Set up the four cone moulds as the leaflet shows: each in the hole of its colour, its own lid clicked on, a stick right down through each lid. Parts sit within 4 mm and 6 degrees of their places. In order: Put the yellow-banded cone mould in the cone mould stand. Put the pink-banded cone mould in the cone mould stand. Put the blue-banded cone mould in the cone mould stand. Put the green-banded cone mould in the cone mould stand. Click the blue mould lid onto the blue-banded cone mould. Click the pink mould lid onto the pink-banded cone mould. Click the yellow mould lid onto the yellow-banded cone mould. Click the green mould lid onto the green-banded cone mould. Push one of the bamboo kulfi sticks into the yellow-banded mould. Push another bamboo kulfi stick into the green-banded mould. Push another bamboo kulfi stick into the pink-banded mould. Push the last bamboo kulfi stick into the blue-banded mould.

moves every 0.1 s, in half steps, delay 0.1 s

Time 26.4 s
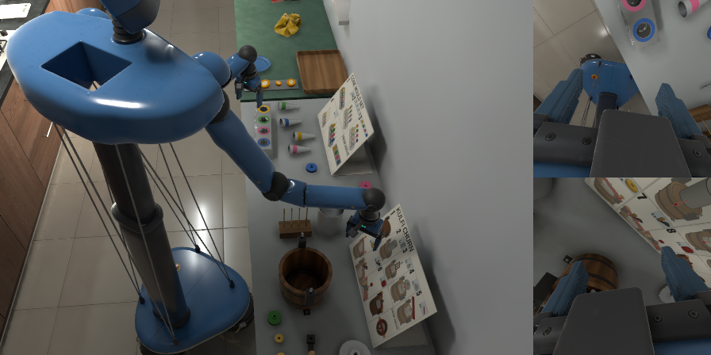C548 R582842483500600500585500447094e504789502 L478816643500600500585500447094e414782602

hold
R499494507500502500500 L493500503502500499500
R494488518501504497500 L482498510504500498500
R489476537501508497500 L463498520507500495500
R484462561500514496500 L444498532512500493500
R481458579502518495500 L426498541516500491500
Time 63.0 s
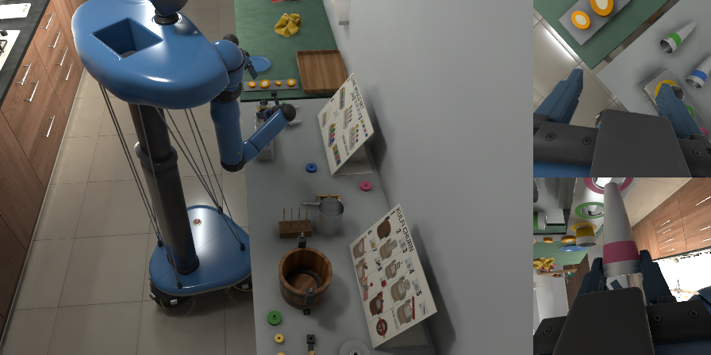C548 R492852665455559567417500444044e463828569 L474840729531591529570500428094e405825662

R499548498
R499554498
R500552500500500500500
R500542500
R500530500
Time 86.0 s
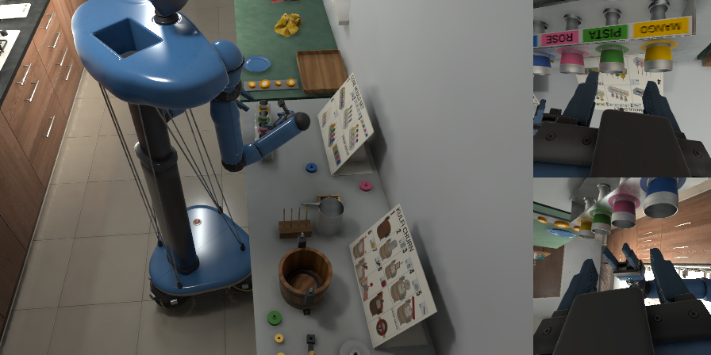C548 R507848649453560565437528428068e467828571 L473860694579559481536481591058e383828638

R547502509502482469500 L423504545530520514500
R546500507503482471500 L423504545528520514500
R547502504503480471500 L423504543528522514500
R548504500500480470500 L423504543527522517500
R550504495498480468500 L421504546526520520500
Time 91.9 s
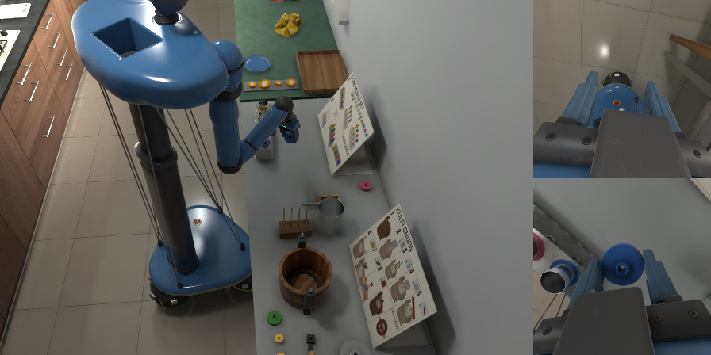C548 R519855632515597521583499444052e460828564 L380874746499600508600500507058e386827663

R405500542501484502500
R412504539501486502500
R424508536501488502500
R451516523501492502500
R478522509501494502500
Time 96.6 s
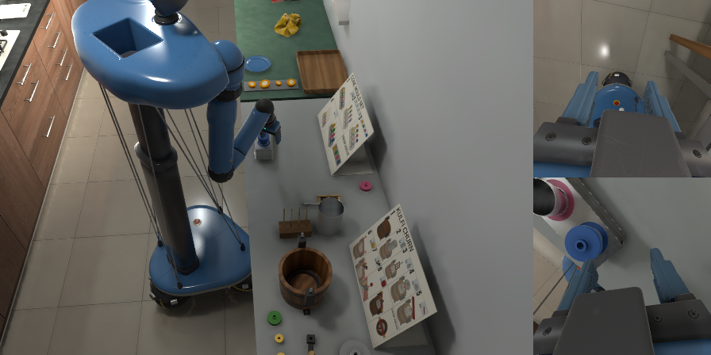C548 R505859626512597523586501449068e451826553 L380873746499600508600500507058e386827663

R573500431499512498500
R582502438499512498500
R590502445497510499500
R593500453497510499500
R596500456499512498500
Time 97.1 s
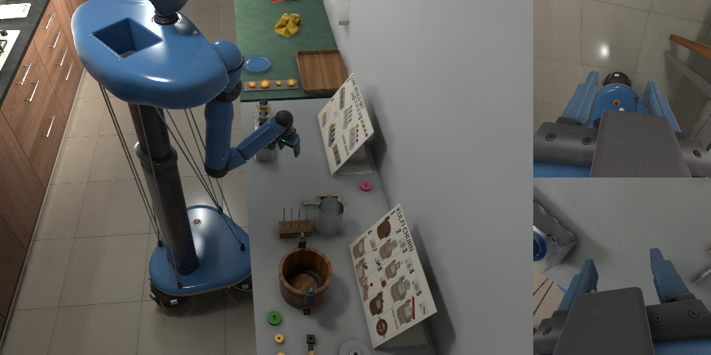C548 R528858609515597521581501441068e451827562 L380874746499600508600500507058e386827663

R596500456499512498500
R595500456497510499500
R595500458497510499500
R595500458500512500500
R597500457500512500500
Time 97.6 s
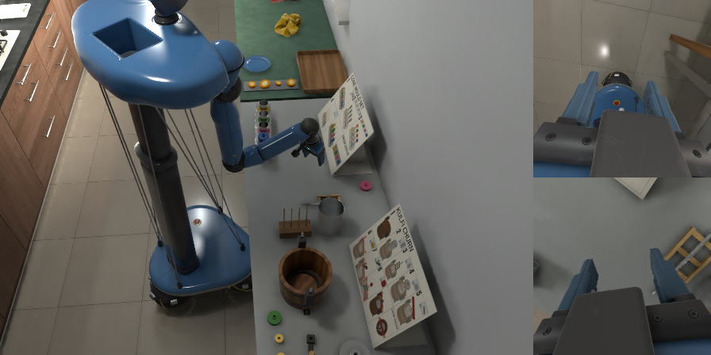C548 R553859597517597520574501433068e470828569 L380874746499600508600500507058e386827663

R598504459499510498500
R598508464499512498500
R597516473499512498500
R599524483499512498500
R595536493499512498500
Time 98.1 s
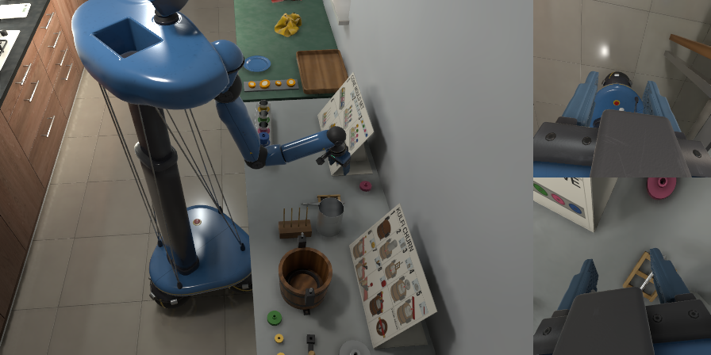C548 R580862588519597518567501425068e492823570 L380873746499600508600500507058e386827663

R592544503499512498500
R589550511499512498500
R586554514499512498500
R574556512499510498500
R559554512499508498500
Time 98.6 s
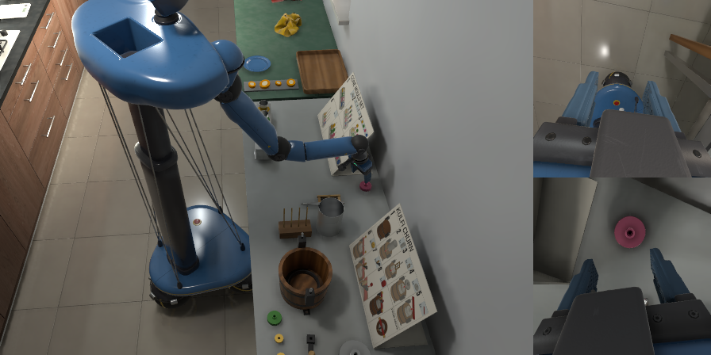C548 R604877590520597515558500419068e512813573 L380873746499600508600500507058e386827663

R534544510499506498500
R513530505
R501514502
R498504501
hold
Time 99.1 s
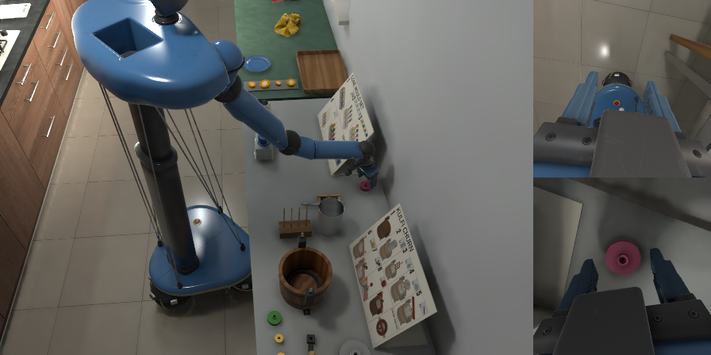C548 R608884590521597514556500417068e518809574 L380873746499600508600500507058e386827663

hold
R501508502
R499518503502502499500
R499526503
R500532500
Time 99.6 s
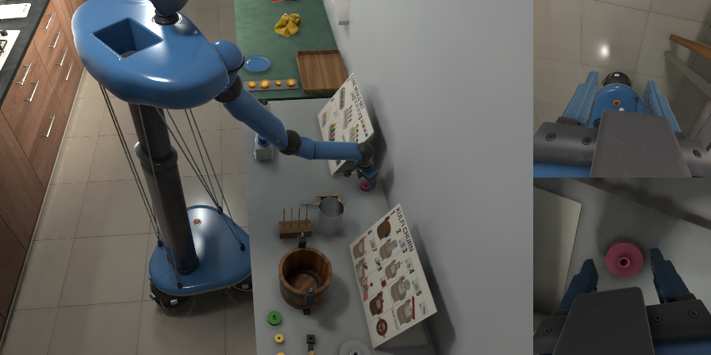C548 R608888591522596515555500417068e519808574 L380874746499600508600500507058e386827663

R500526500
R500520500
hold
hold
hold
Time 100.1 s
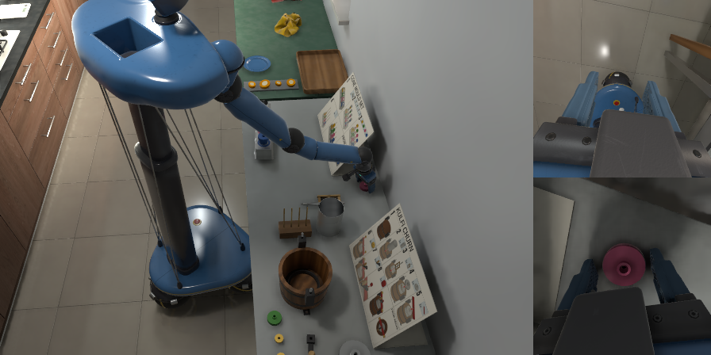C548 R608892591522596515555500417068e521807574 L380873746499600508600500507058e386827663

R499500498500500500470
hold
R500500500
hold
hold
hold
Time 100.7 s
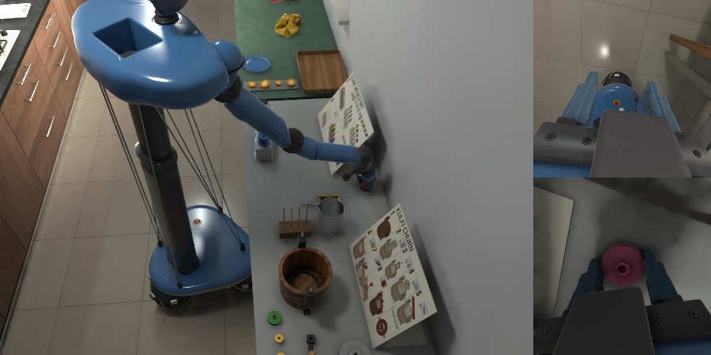C548 R608893591522596515555500417051e521807574 L380874746499600508600500507058e386827663

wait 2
R500486500
R497468497
R487446490501496502500
R477426481500494500500
R466412475500492500500
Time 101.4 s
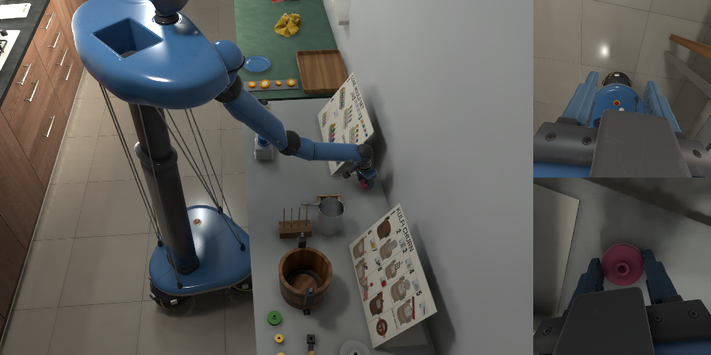C548 R606884590522596515557500418051e514812573 L381874746499600508600500507058e386827663

R455410471501492502500
R446412475501490502500
R436418486498488501500
R424434504498488501500
R412454523501488502500
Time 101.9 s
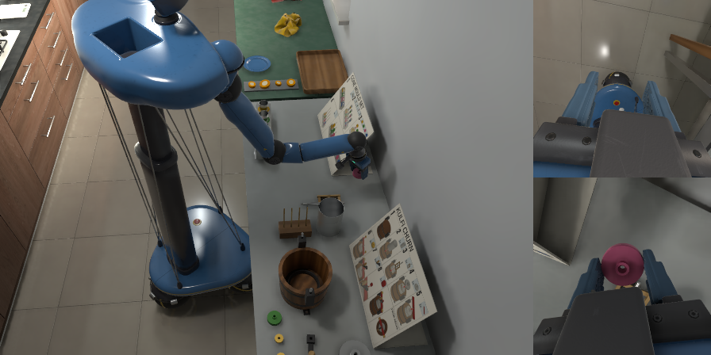C548 R592860584521596517564499423051e499820570 L380873746499600508600500507058e386827663

R407474541501488502500
R405490553501490502500
R406498556501490502500
R407500558501490502500
R408502560501490502500
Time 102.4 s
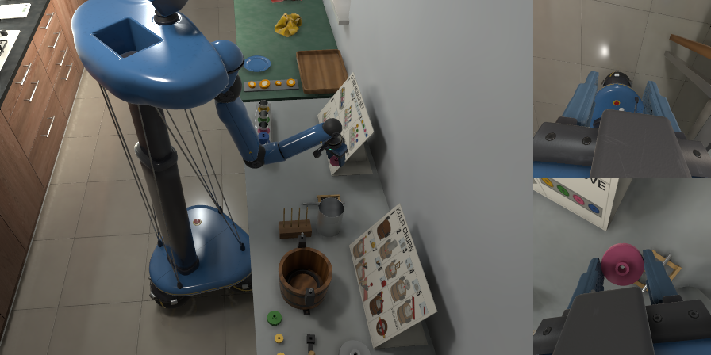C548 R566855597519596518571500430051e480827572 L380874746499600508600500507058e386827663

R408502560501490502500
R407500558501490502500
R407500558503490501500
R407502558503490501500
R407502558500490500500
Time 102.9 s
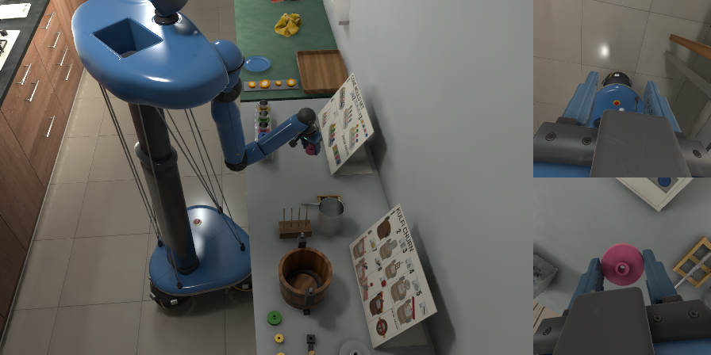C548 R541855613517596520577500437051e463828568 L380874746499600508600500507058e386827663

R408500560500490500500
R409500564501490502500
R414502568501490502500
R419502575503488501500
R425500581503488501500
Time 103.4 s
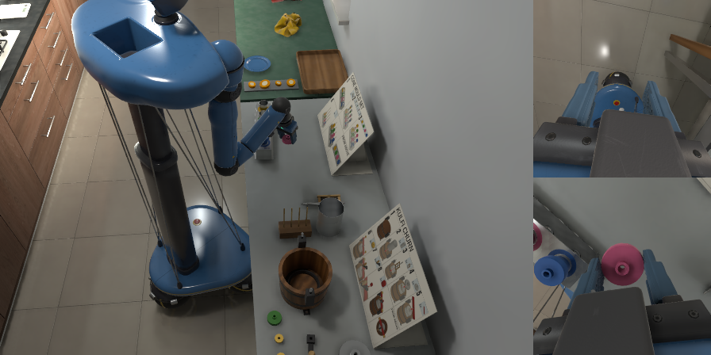C548 R517855630515597521583499444051e458828563 L380873746499600508600500507058e386827663

R431500585501490502500
R436502591501490502500
R441502594501490502500
R446502589501490502500
R452506578501490502500
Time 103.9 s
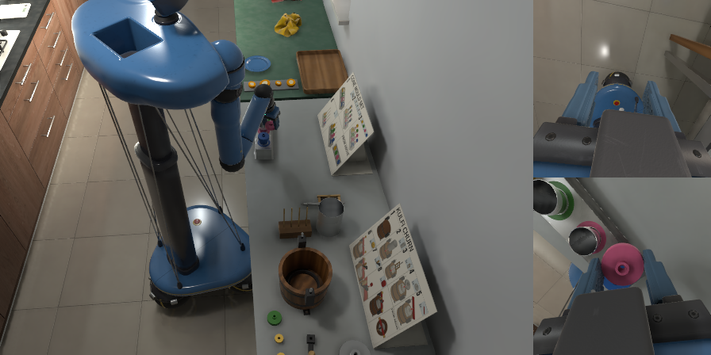C548 R499855654513597522588499452051e465828574 L380873746499600508600500507058e386827663

R469514552
R486522523503496501500
R497516508
hold
hold
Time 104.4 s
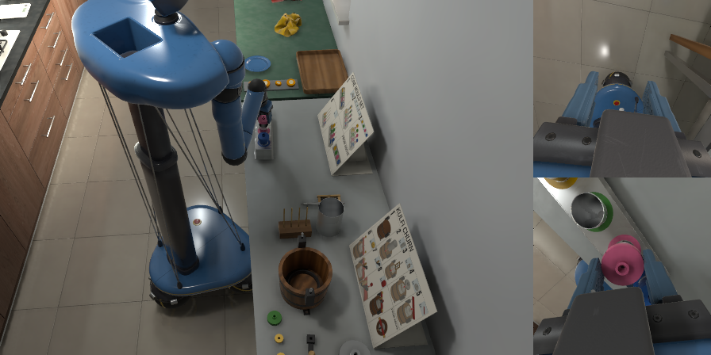C548 R494859664511596524590500456051e465828577 L380873746499600508600500507058e386827663

hold
R497512499
R497524499
R497528499
R499528498
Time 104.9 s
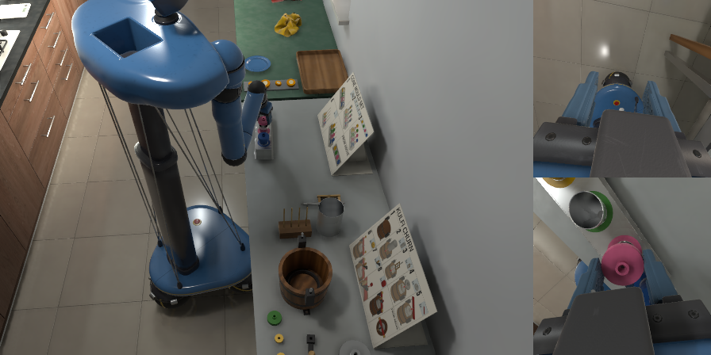C548 R493862664511596524590500456051e465828576 L380874746499600508600500507058e386827663

R500528500499500498500
R500526500
R500522500500500500500
R499524498
hold
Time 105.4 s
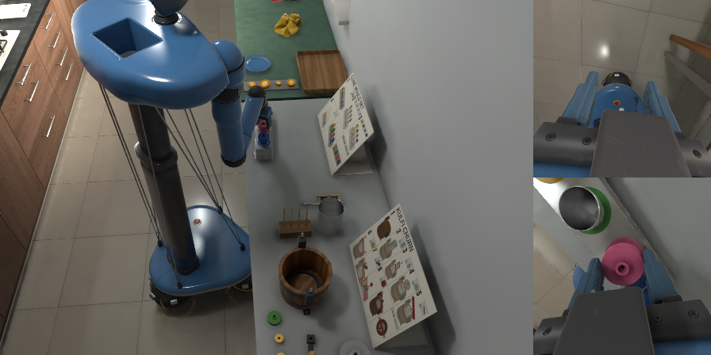C548 R493867664512596524590500456051e464828575 L380873746499600508600500507058e386827663

R498522496
hold
hold
R499508498
R498496496
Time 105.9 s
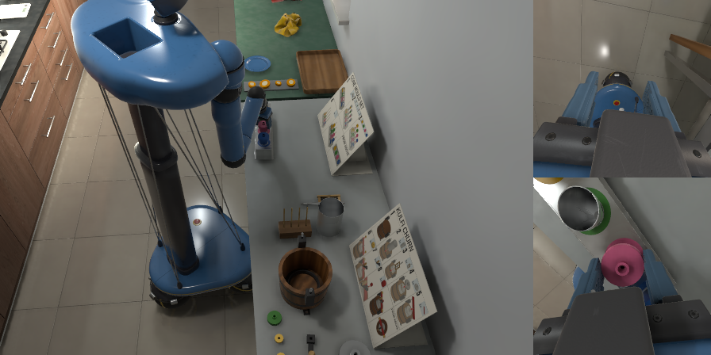C548 R493868664513596525590499456051e464828574 L380874746499600508600500507058e386827662

R499484498
R500476500
R500482500
hold
hold
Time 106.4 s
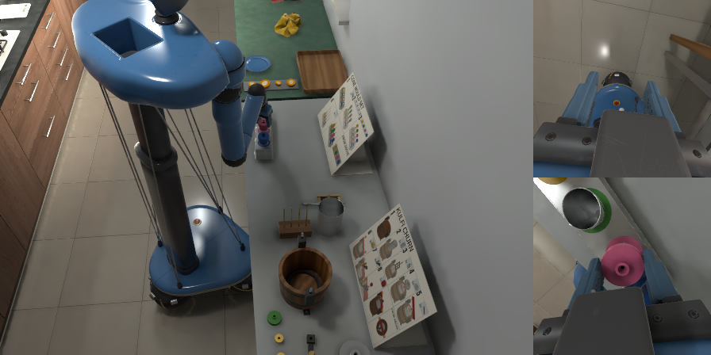C548 R493864664512597523590500456051e465828576 L380873746499600508600500507058e386827663

hold
R500506500
R500512500
R499514498
R499512498500500500512
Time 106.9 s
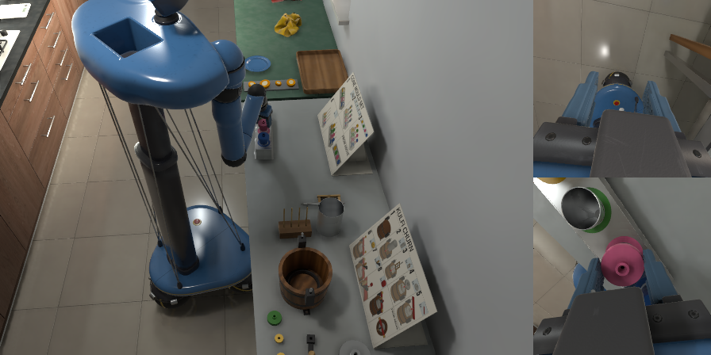C548 R493866664512597523590500456051e465828575 L380873746499600508600500507058e386827663

R500508500
hold
hold
hold
hold
R500486500
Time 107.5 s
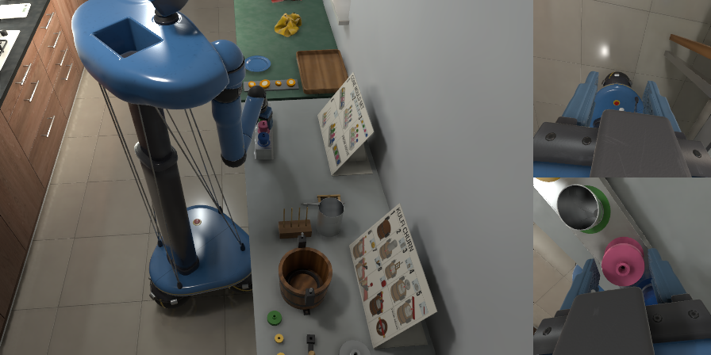C548 R493868664512597523590500456063e464828575 L380874746499600508600500507058e386827663

R500468500
R500444506503502501500
R501422517507504501500
R503408529512508504500
R504408542517512504500
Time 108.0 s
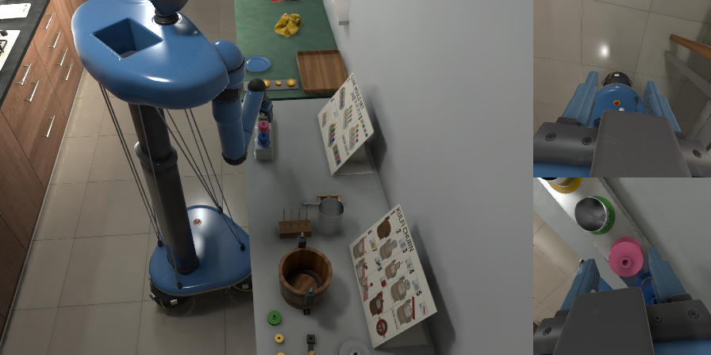C548 R493853666512596527589502454063e466827581 L380873746499600508600500507058e386827663

R506432560519512505500
R507462573517510504500
R507484560512508504500
R505494539509504501500
R502500516504502500500
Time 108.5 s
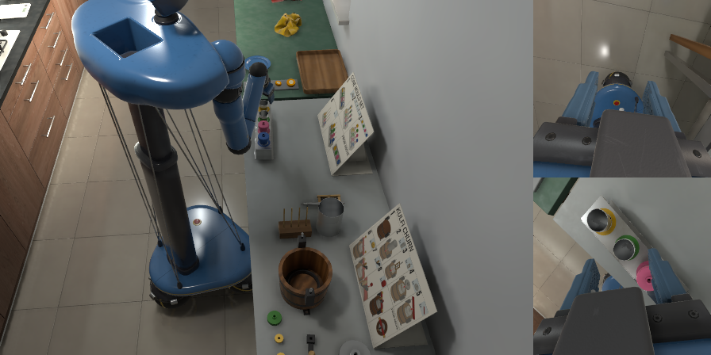C548 R495840682511591539584512447063e469825591 L380874746499600508600500507058e386827663

R500500504
hold
hold
hold
B497498500
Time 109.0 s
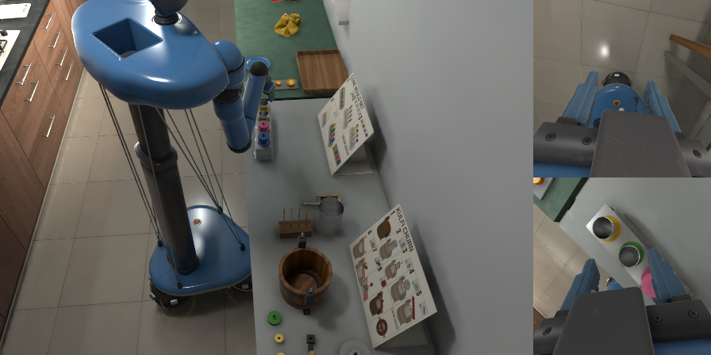C548 R496840683512591541584513447063e469825592 L380873746499600508600500507058e386827662

B491494500
B485489500
L500494494502500499500 B479485500
B473481500
B468477500
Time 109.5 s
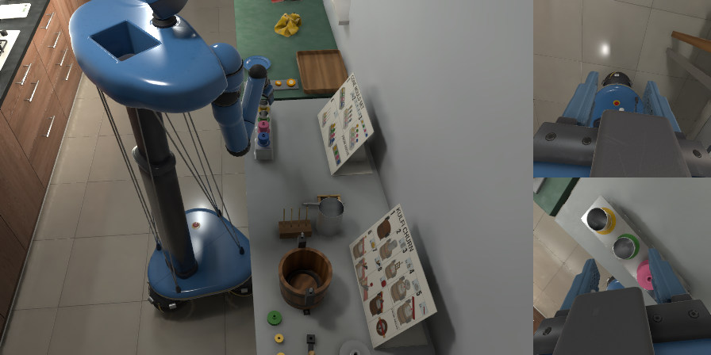C548 R494840674512591540584513447063e467825580 L379874738499600508600500507058e384827651

B464473500
R499498498 B460471500
L499498498 B456469500
B453467500
B452465500
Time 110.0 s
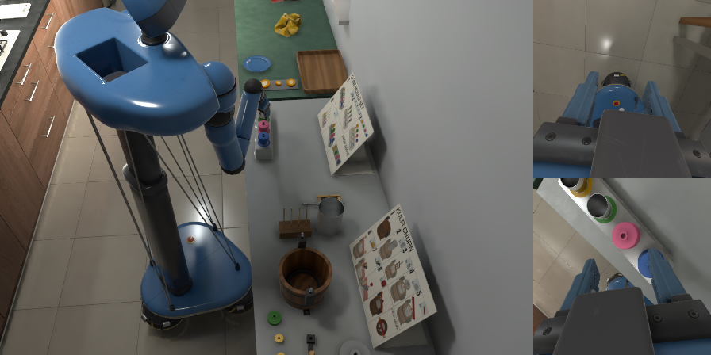C548 R489840648512591540584513447063e462825553 L374874711499600509600500507058e379827623

B451464500
B450464500
B450465500
B452465500
B454467500
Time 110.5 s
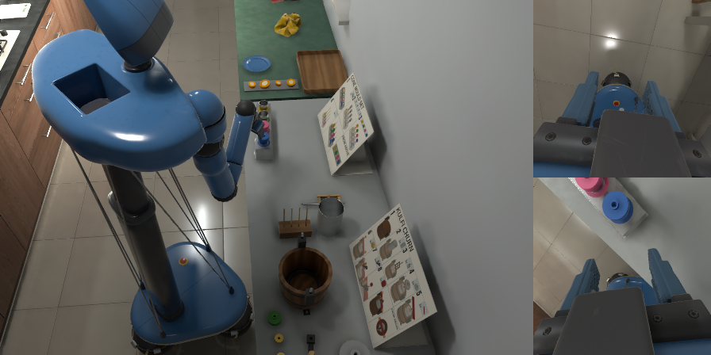C548 R483840614512591541584513447063e456825519 L368873677499600509600500507058e373827590

B456469500
B459471499
B463473499
B468477500
B473481500
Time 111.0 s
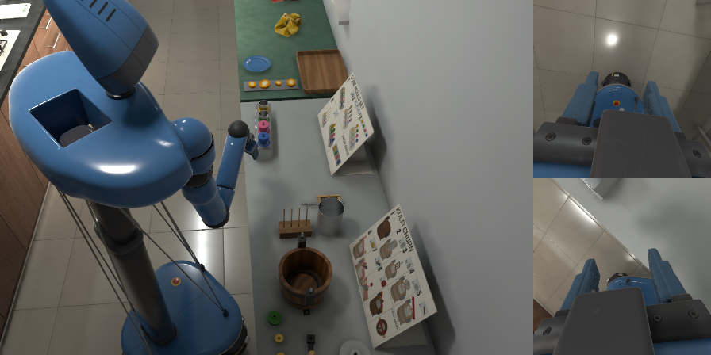C548 R478840586512591541583513447063e451825493 L363873649499600509600500507058e368827564

B479485500
B485489500
B491493500
hold
B498496500
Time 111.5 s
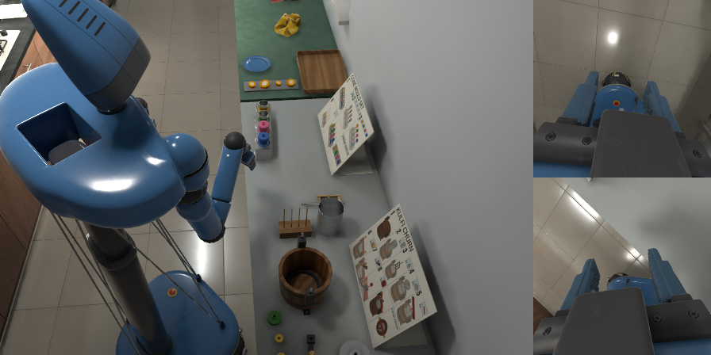C548 R476840575512591541583513447063e450825484 L361873638499600509600500507058e367827555

B496491500
B493485500
B491480500
B488474500
B485469500
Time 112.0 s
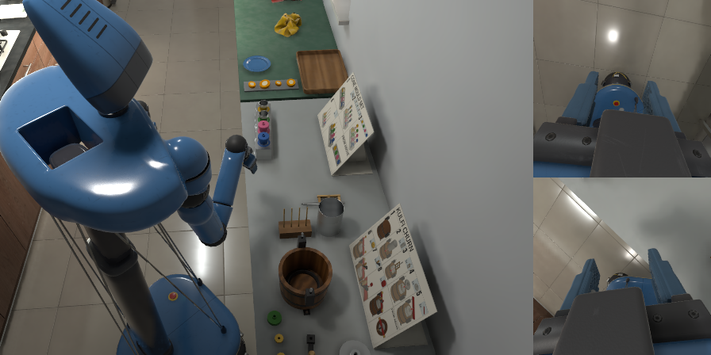C548 R479840568512591540583513446063e453825475 L364874631499600508600500507058e370827545

B483465500
B482461500
B480458501
B479455501
B477452500
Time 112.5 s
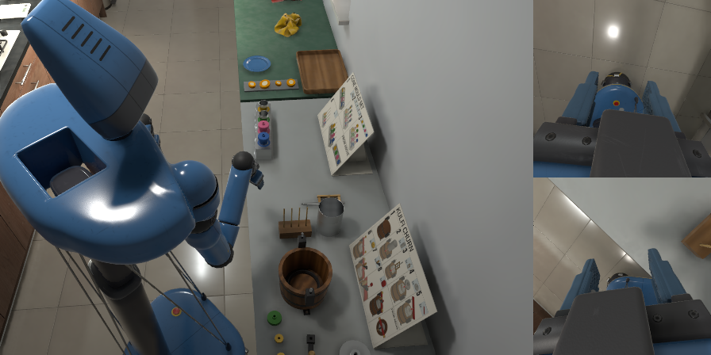C548 R486840546512591540584513447063e461825451 L371874609499600509600500507058e378827522

B476449500
B476449500
B476448500
B476449500
B477450500
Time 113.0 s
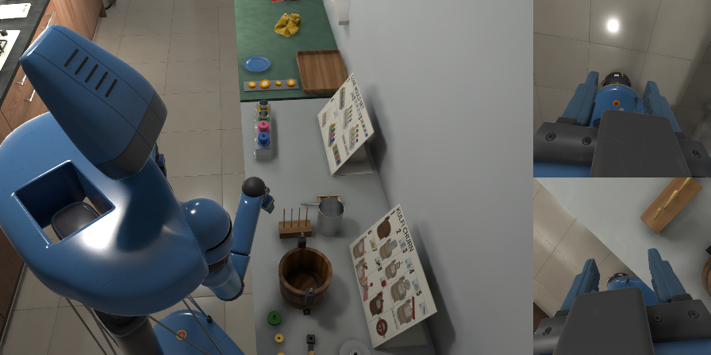C548 R496840516512591541584513447063e471825422 L381873579499600509600500507058e388827492

B477452500
B478454500
B479456500
B481459500
B483464500
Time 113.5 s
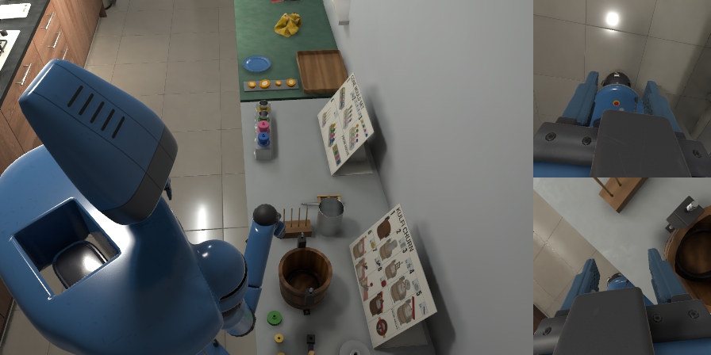C548 R505840489512591541584513447063e480825395 L390873552499600509600500507058e397827466

B486469500
B488473500
B490478500
B492484500
B495490500
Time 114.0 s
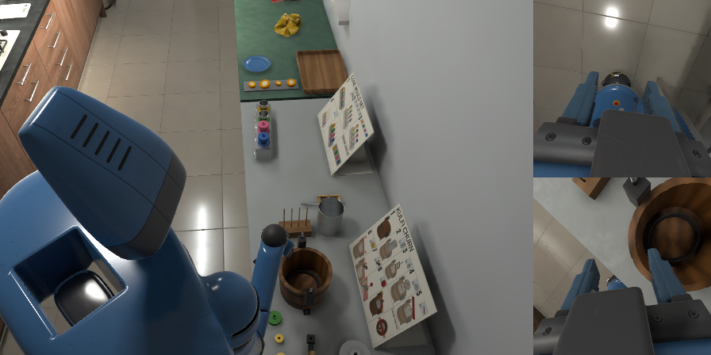C548 R511840473512591541584513447063e485825381 L396873536499600509600500507058e402827451

B498495500
hold
hold
hold
hold
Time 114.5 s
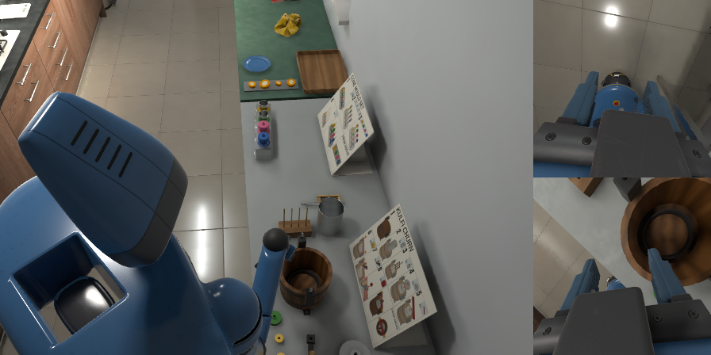C548 R511840471512591540584513447063e485825380 L396874534499600509600500507058e402827450

hold
hold
hold
hold
R512500493500504500505
